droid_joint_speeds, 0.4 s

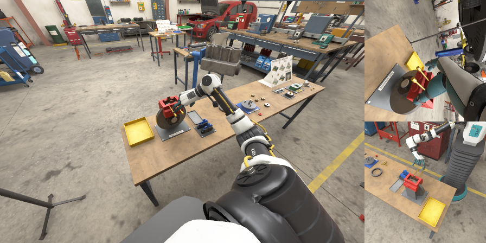R joints 27 51 96 87 -83 -81, 523 -387 294, 50 -1 -87, 11 99 6, 96, tips 15 -11 124, 22 105 125, 5 96 126, -10 40 66, -21 39 59. Torso joints 403. Base. Head -35 44. Camera 63 -53 748, 57 -41 -71, -58 -81 0

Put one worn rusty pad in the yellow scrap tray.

[0.04, -0.03, 0.02, -0.08, -0.02, 0.13, 0.17, 0.000, 0.033, 0.002, 0.002, -0.038, 0.002, 0.000, -0.023, 0.001, 0.000, 0.000, 0.000, 0.000, 0.000, 0.000, 0.000, 0.000, 0.000, 0.000, 0.00, 0.00]
